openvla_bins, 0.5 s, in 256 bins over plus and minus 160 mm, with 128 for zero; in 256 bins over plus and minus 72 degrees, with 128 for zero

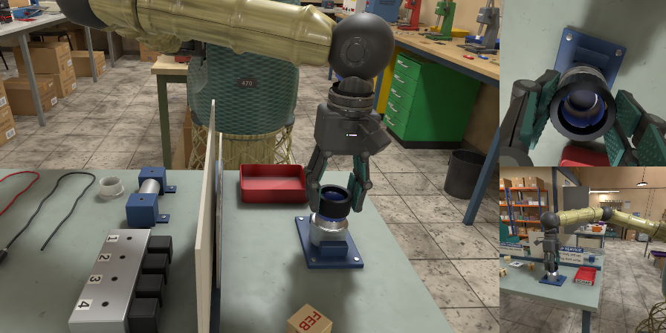R 136 47 595, -4 89 46, -100 -1 -7, 56. Base. Camera 1270, 4 -88 -46

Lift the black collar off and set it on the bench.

135 97 128 128 128 128 116 128 128 128
